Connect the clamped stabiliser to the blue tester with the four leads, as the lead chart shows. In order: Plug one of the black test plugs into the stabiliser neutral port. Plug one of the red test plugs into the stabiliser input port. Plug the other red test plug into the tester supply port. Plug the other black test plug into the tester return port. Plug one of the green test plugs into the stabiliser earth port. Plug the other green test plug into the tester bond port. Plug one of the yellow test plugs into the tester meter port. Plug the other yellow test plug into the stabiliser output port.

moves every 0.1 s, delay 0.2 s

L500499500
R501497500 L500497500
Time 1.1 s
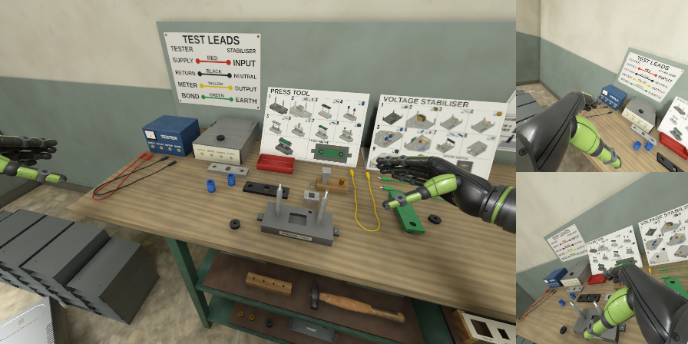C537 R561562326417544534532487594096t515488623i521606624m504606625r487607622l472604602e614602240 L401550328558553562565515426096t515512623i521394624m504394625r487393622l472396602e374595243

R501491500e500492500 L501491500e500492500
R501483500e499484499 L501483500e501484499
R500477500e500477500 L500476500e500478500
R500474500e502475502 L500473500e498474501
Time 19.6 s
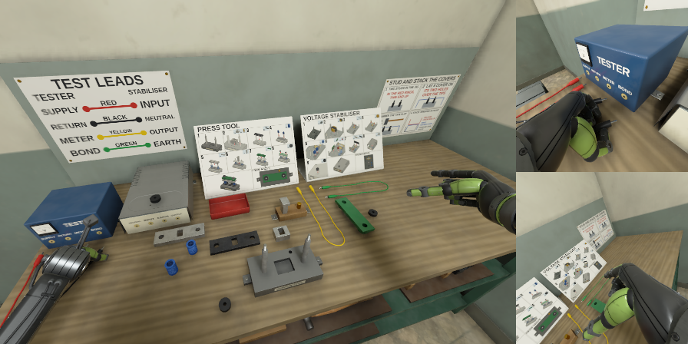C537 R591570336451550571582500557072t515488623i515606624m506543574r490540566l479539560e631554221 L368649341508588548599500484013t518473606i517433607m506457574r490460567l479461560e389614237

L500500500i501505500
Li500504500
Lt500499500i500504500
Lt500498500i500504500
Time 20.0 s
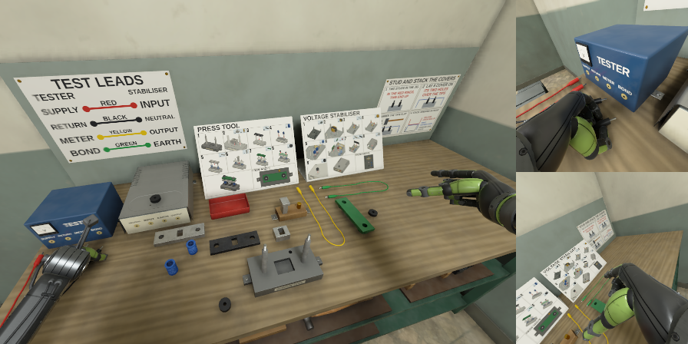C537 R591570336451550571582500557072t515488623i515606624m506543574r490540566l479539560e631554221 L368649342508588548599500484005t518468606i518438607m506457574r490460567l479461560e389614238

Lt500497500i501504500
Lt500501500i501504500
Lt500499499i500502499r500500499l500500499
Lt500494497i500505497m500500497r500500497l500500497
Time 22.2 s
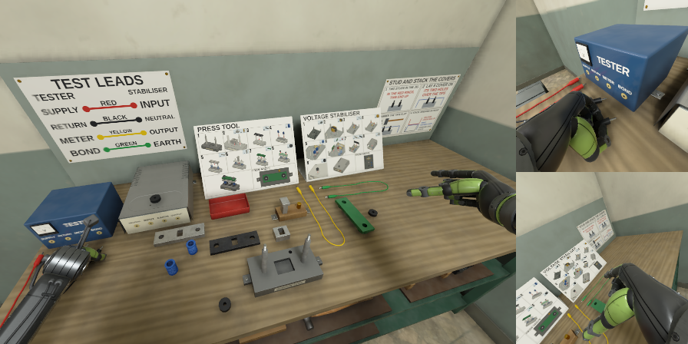C537 R591570336451550571582500557072t515488623i515606624m506543574r490540566l479539560e631554221 L368649341508588547599500484002t518466606i518442607m507455563r490458556l478458551e389614238

L512462500504492492500
L519461501503489490500t501495498i501505498r499500500e503501517
L526465502503487488500t501493497i501506497e507503523
L534476503502487487500t501492497i501507497e514508527
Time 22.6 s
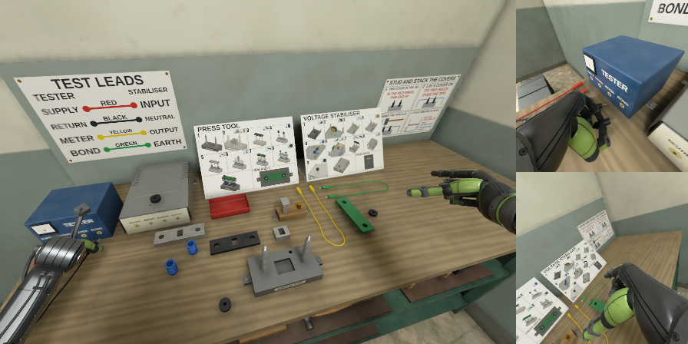C537 R591570336451550571582500557072t515488623i515606624m506543574r490540566l479539560e631554221 L371637342510585552599493492002t518466606i519443607m507455563r490457556l478458551e389614240

L539491503500488487500t501491496i501508496e520511528
L539507503498489488500t502490495i502509495e523513523
L535518503497491490500t501492496i501508496
L525522504496494492500t501495498i501505498
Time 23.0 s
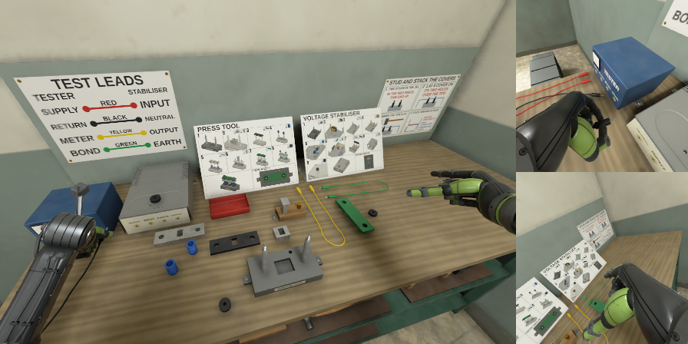C537 R591571336451550571582500557072t515488623i515606624m506543574r490540566l479539560e631554221 L385627343515581557596475510001t518465606i518443608m507455563r490457556l478458551e395617250

L515521504497496494500t501496498i501504498
L507515503
L502509502499500499500
L499504501
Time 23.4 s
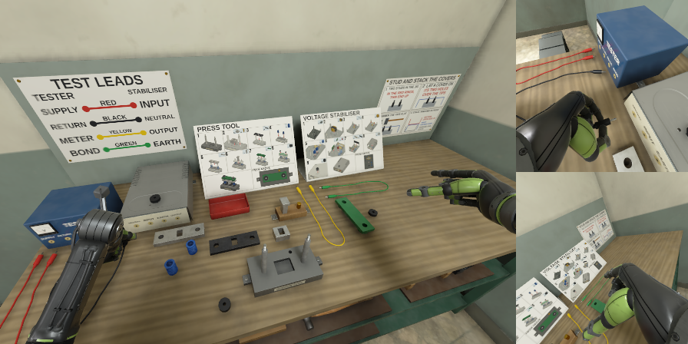C537 R591570336451550571582500557072t515488623i515606624m506543574r490540566l479539560e630554221 L397636345519581555591464522002t518466606i519443608m507455563r490457556l478458551e403622255

L499501501
hold
hold
hold
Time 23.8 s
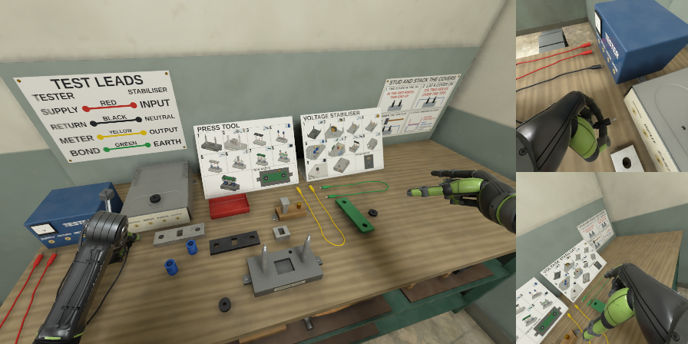C537 R591570336451550571582500557072t515488623i515606624m506543574r490540566l479539560e631554221 L397639346520582554590463522002t518466606i519443608m507455563r490457556l478458551e405622256

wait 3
L499499498
hold
L499499499
hold
Le496498499
Le486492498
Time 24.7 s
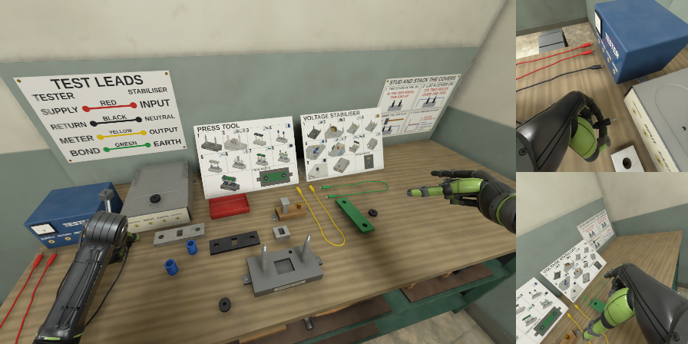C537 R591570336451550571582500557072t515488623i515606624m506543574r490540566l479539560e631554221 L397639345520582554590463522002t518466606i519443608m507455563r490457556l478458551e405622256

Le477486497
Le474483498
Le474481499
L499499499e477481499
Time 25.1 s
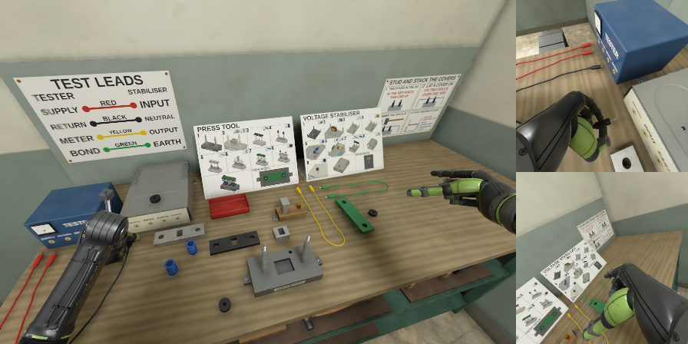C537 R591571336451550571582500557072t515488623i515606624m506543574r490540566l479539560e631554221 L397639346520582554590463522002t518466606i519443608m507455563r490457556l478458551e399619255

Le486488500
hold
hold
hold
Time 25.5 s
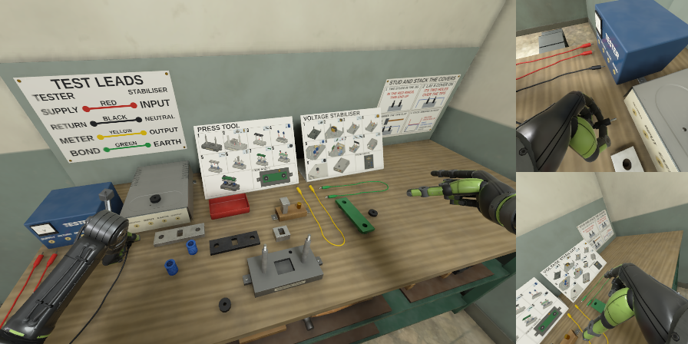C537 R591570336451550571582500557072t515488623i515606624m506543574r490540566l479539560e631554221 L397639345520582554590463522002t518466606i519443608m507455563r490457556l478458551e390612255

hold
L499501503500498500500
L498503508499497499500
L498505512499496499500
L497506515499496500500
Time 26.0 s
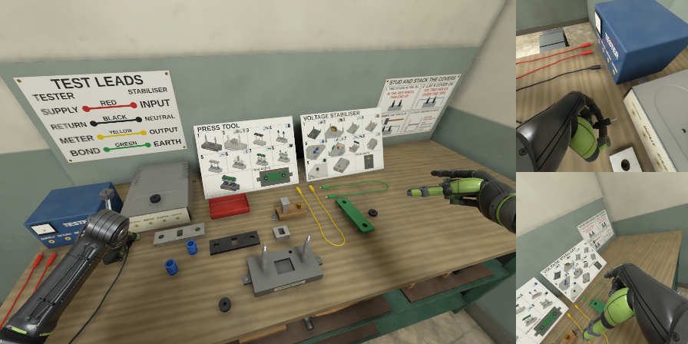C537 R591570336451550571582500557072t515488623i515606624m506543574r490540566l479539560e631554221 L397640347519582554590463524002t518466606i519443608m507455563r490457556l478458551e391612256

L497504515499497500500
L496501513
L497499510
L497499507
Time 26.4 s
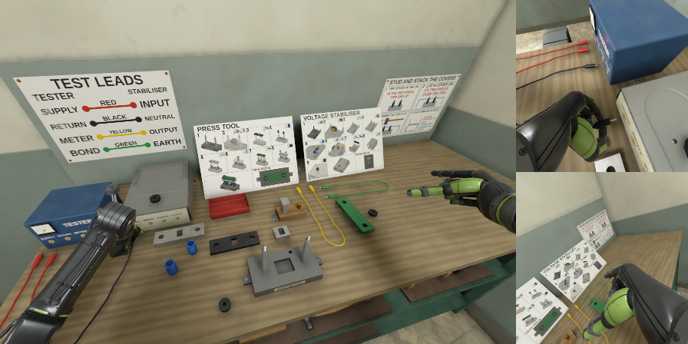C537 R591570336451550571582500557072t515488623i515606624m506543574r490540566l479539560e631554221 L396642353517583553588463529002t518466606i519443608m507455563r490457556l478458551e394613262

L498499506
L498499506
L498499505
hold
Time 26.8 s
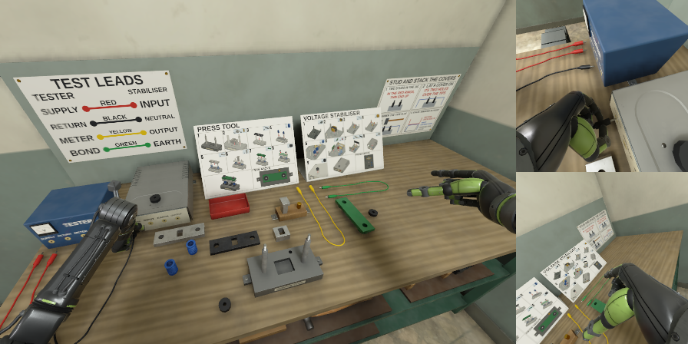C537 R591570336451550571582500557072t515488623i515606624m506543574r490540566l479539560e631554221 L395642357517583553588463529002t518466606i519443608m507455563r490457556l478458551e395612265

L499499502t502495498i501506497
Lt502493497i501507496
Lt502492497i501508496
Lt502491496
Lt502488494i502511493m500500501
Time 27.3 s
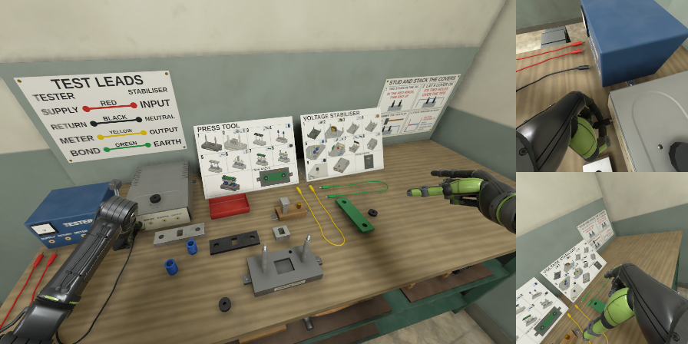C537 R591570336451550571582500557072t515488623i515606624m506543574r490540566l479539560e631554221 L394642358517583553588463529002t518466606i519443607m507455563r490457556l478458551e396612267

Lt503481489i504518488r500500501
Lt504477486i505521485
L499498502i505522484r500499500
L498498504t504477485m500500499
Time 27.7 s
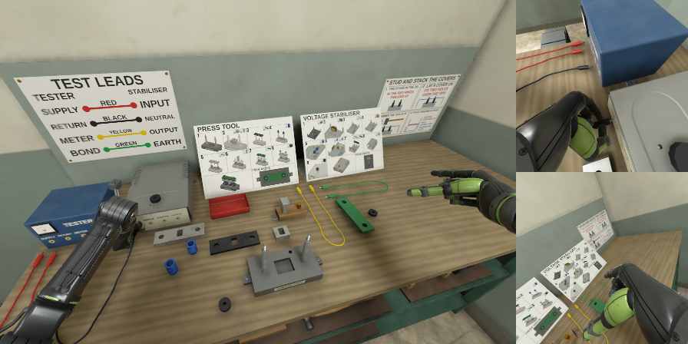C537 R591570336451550571582500557072t515488623i515606624m506543574r490540566l479539560e631554221 L394642358517583553588463529001t518465606i519443607m507455563r490457556l478458551e396612267

L498498506r500500499
L498498506
L498498507
L498498508
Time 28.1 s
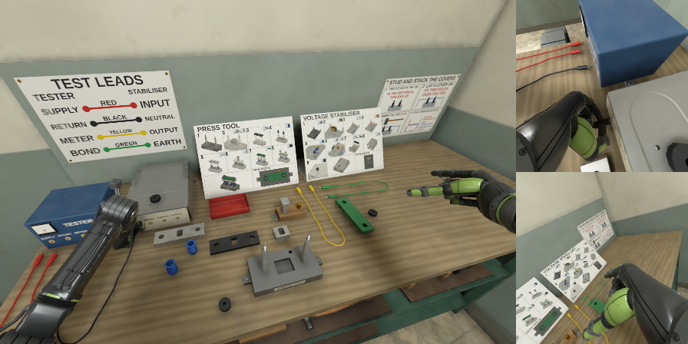C537 R591570336451550571582500557072t515488623i515606624m506543574r490540566l479539560e631554221 L394642359517583553588463529000t517464606i518443608m507455563r490457556l478458551e396612268

L498498508
L498497508
hold
L499498505
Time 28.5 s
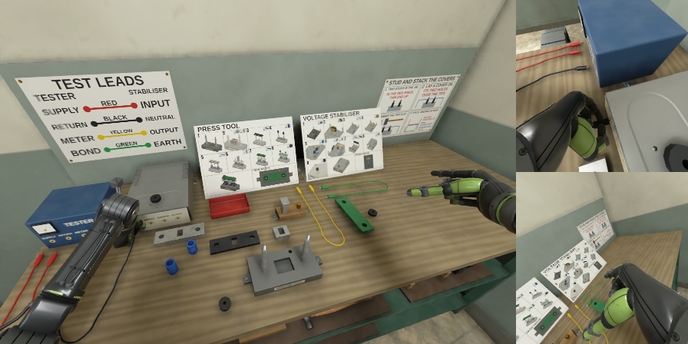C537 R591570336451550571582500557072t515488623i515606624m506543574r490540566l479539560e630554222 L394642361517583553588463529000t516464606i518443608m507455562r490457556l478458551e397611270

hold
hold
hold
L499498502e497497501
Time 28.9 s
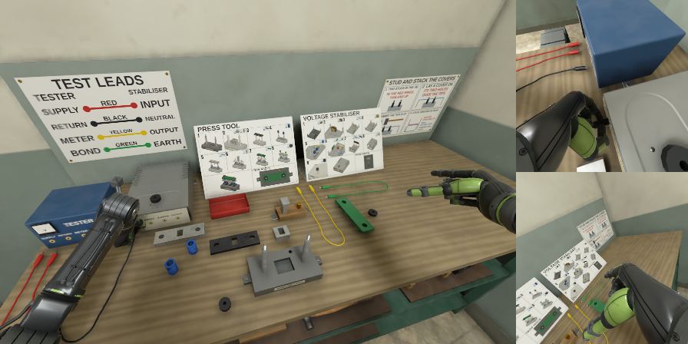C537 R591570336451550571582500557072t515488623i515606624m506543574r490540566l479539560e631554222 L394642361517583553588463529000t516464606i518442608m507455562r490457556l478458551e397611270

L500498500
L500498498
L501499496t506478486i506523482
hold
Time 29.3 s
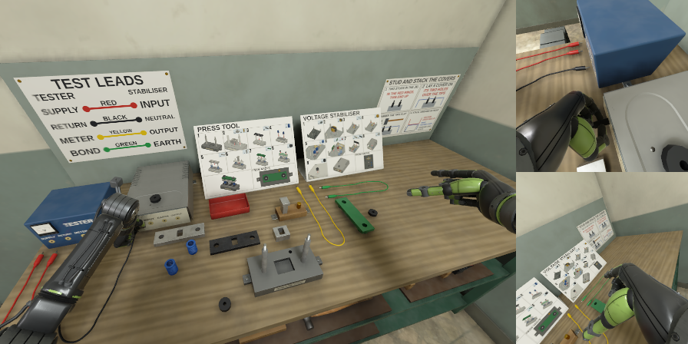C537 R591570336451550571582500557072t515488623i515606624m506543574r490540566l479539560e631554221 L394642361517583554588463529000t517464606i518443608m507455562r490457556l478458551e396611269

L500498497
hold
hold
Lt502488493i503513492
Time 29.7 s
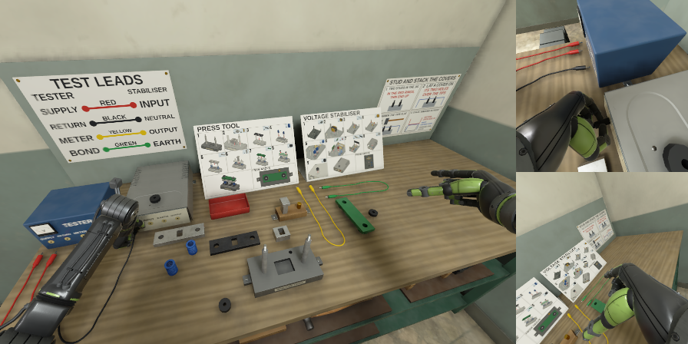C537 R591570336451550571582500557072t515488623i515606624m506543574r490540566l479539560e631554220 L394642359517583554588463529000t518464606i518443608m507455562r490457556l478458551e396611268

Lt500499500i500501500
Lt500502500i500498500
Lt500505501i499496500
Lt500509500i499491499m500501503r500501502l500501501
Li499491499m500501507r500500504l501503503
Lt499503499i499495499m500502507r500501503l501502505
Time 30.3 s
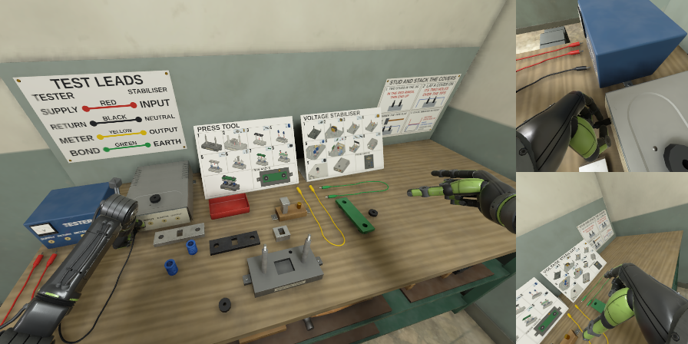C537 R591570336451550571582500557072t515488623i515606624m506543574r490540566l479539560e631554221 L394642359517583554588463529006t518468607i518440608m507455563r490457556l478458551e396611268

Li500499500m500500506r500502506l500501503
Lm500500505r500502505l500500502
Lr500501505l500500502
Lr500500502
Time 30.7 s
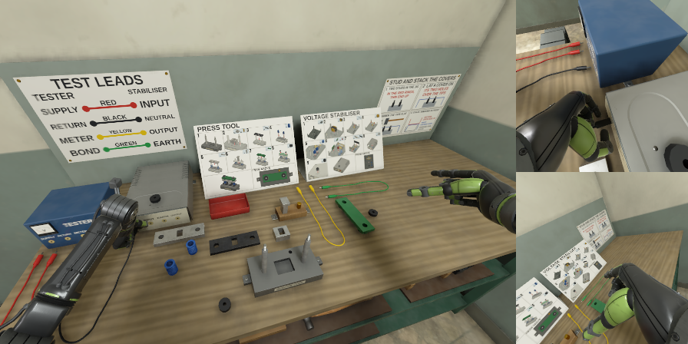C537 R591570336451550571582500557072t515488623i515606624m506543574r490540566l479539560e631554221 L394642359517583554588463529014t518473606i517433607m507457570r490459561l478461555e396611268

L500498498r500500502l501500502
L501494496m500500501
L501489493l501500502
L501481490
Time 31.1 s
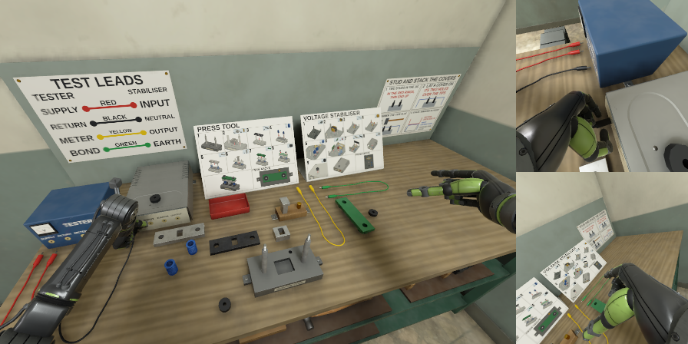C537 R591570336451550571582500557072t515488623i515606624m506543574r490540566l479539560e631554221 L394642359517583554588463529013t517473606i517433608m507457574r490460565l478461557e396611268

L501474485501499501500l500500501
L499465482504498503500
L495458481507498505500e485491489
L489454482509498507500
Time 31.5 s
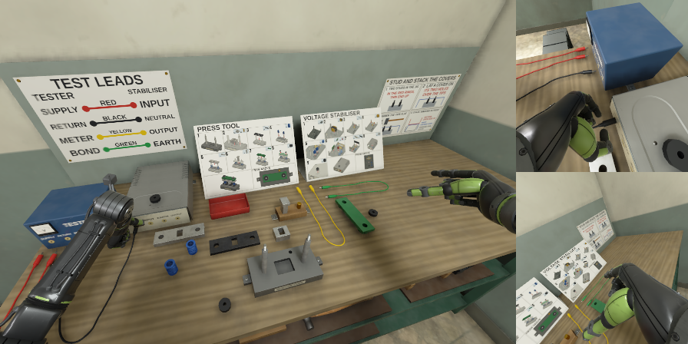C537 R591570336451550571582500557072t515488623i515606624m506543574r490540566l479539560e631554221 L395634355516582554588463529013t517473606i517433608m507457574r490460566l479461559e393610266

L482454485511497509500
L475459486512497510500
L469466484511497510500
L462477481509498510500e480487467
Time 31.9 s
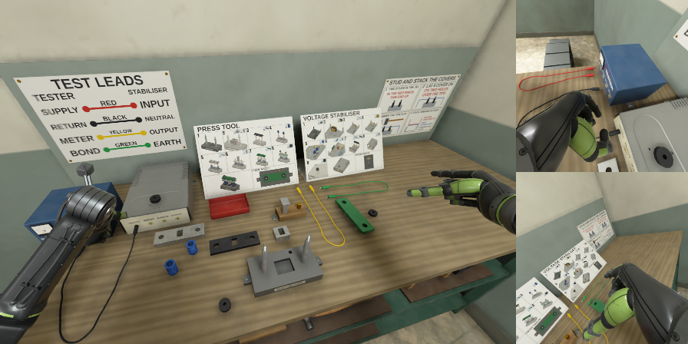C537 R591571336451550571582500557072t515488623i515606624m506543574r490540566l479539560e631554221 L390615348506575565591469528013t517473606i517433608m507457574r490460566l479461559e387606261

L455487478506500509500e481488458
L452495477503501508500e488493458
L450499477500501507500e493496462
L453504478497501506500e497497468
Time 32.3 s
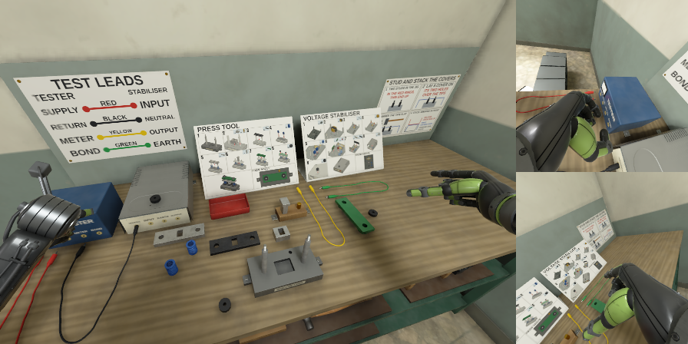C537 R591571336451550571582500557072t515488623i515606624m506543574r490540566l479539560e631554221 L373604341494566575594478526013t517473606i517433608m507457574r490460566l479461559e378601247

L459511481494502505500e499497476
L465521485490502504500e499497482
L473532488488502504500e498496490
L478540491486502503500e498496495
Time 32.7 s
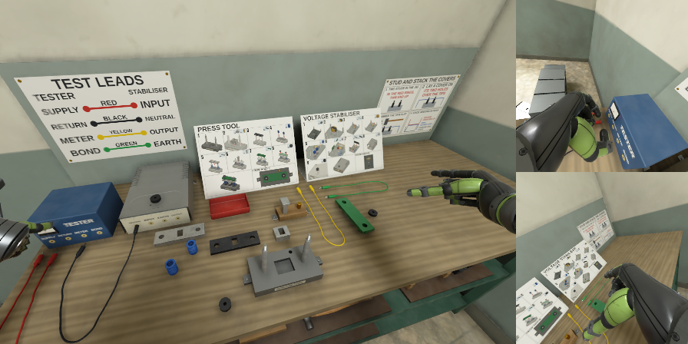C537 R591570336451550571582500557072t515488623i515606624m506543574r490540566l479539560e631554221 L353606332490568572596488524013t517473606i517433608m507457574r490460566l479461559e377599233

L482543493485501502500e497495502
L486539496486501501500e496495506
L490532498489501500500e497497508
L493522500493500500500e498498508
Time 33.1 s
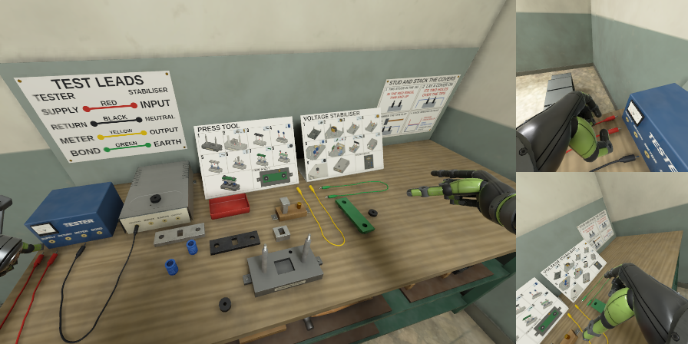C537 R591570336451550571582500557072t515488623i515606624m506543574r490540566l479539560e631554221 L342626327489583555597498522013t517473606i517433608m507457574r490460566l479461559e375597231

L496512502496500500500
L498505502
L500502501
hold
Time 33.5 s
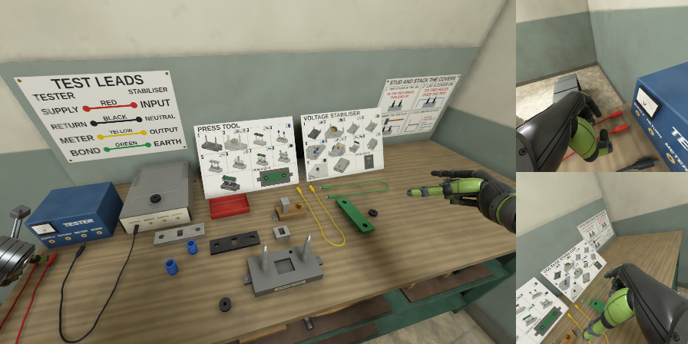C537 R591570336451550571582500557072t515488623i515606624m506543574r490540566l479539560e631554221 L339634327490588547598500522013t517473606i517433608m507457574r490460566l479461559e375596233

L500499500
L500499500
hold
hold
hold
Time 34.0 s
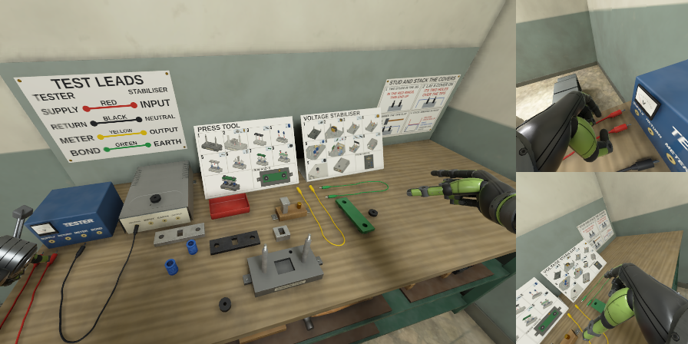C537 R591570336451550571582500557072t515488623i515606624m506543574r490540566l479539560e631554221 L339635328490588547598500522013t517473606i517433608m507457574r490460566l479461559e375597234

hold
L501499500
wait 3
L500502502
L500506505
L499511510
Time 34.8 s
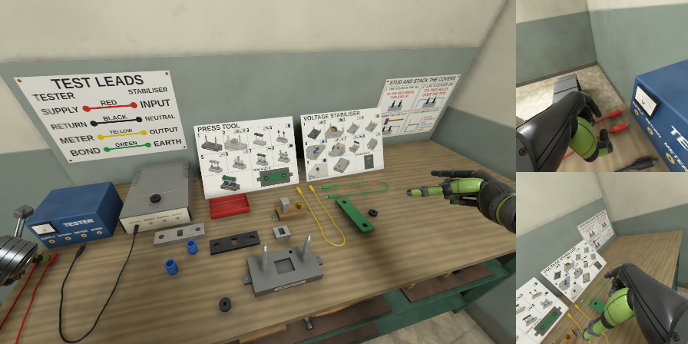C537 R591570336451550571582500557072t515488623i515606624m506543574r490540566l479539560e631554221 L339635328490588547598500522013t517473606i517433608m507457574r490460566l479461559e375597234

L498515515
L498517515
L498516512501501501500
L499514507
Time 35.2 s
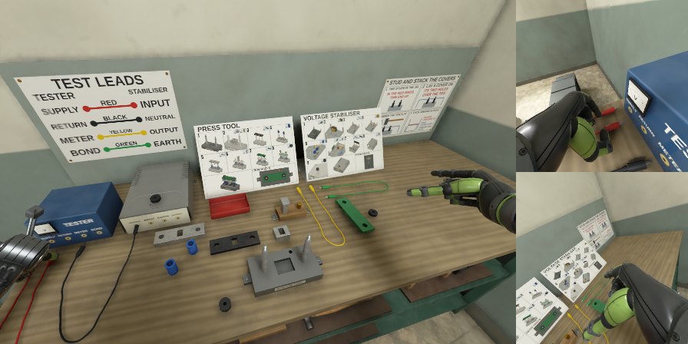C537 R591570336451550571582500557072t515488623i515606624m506543574r490540566l479539560e631554221 L338641333490588547598500522013t517473606i517433608m507457574r490460566l479461559e376598239

L500510503
L500508500
L501507500
L501507499
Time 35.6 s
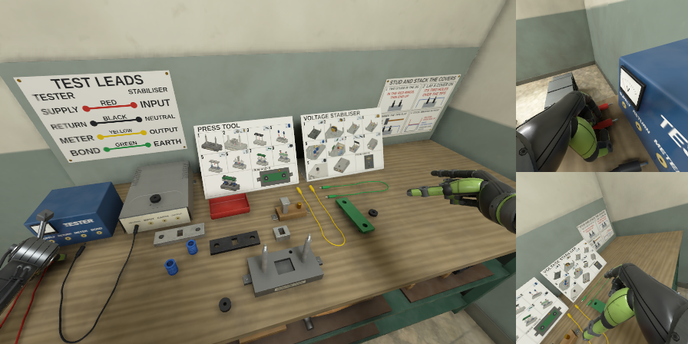C537 R591570336451550571582500557072t515488623i515606624m506543574r490540566l479539560e631554221 L337647336489587548598501521013t517473606i517433607m507457574r490460566l479461559e378601242

L500508499
hold
Li499500501
Li499499502
